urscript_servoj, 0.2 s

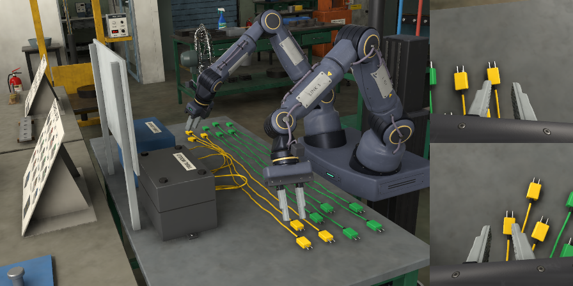R joints -3 28 -7 97 -58 50 91, 532 -359 918, 25 -44 -86, -87 -49 0, 29. L joints -10 35 -29 85 -39 51 86, 541 423 918, 11 48 -87, 97 -23 0, 29. Torso joints 452. Camera 1033 1238 1456, -33 -88 -35, -93 37 -6
servoj([-0.0453, 0.4890, -0.1231, 1.6850, -1.0059, 0.8808, 1.5931]) # right
rq_move(188) # right
servoj([-0.1806, 0.6175, -0.5036, 1.4782, -0.6845, 0.8957, 1.5071]) # left
rq_move(188) # left
set_torso([0.452])

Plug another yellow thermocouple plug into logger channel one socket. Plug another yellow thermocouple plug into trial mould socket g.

servoj([-0.0390, 0.5254, -0.1540, 1.6713, -1.0015, 0.8893, 1.6780]) # right
servoj([-0.1440, 0.6712, -0.5343, 1.4327, -0.6453, 0.9213, 1.5847]) # left
